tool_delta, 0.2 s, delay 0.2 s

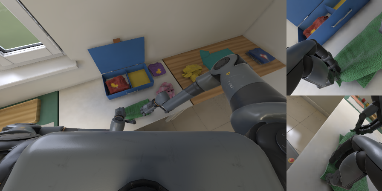R 31 756 224, -4 100 0, -95 -4 -32, 23, tips 17 26 124, 25 66 125, 6 65 124, -14 66 121. L -148 718 195, -1 100 0, 25 0 -97, 0, tips 17 -41 123, 24 -53 124, 6 -53 125, -13 -47 121. Base. Head 0 63. Camera 775, 0 89 45, 100 0 0

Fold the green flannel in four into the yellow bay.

R500505502500500500486t500508500i500492500m500492500r500492500 L500500500t504472486i499516493m500510495r499499500 B500500500
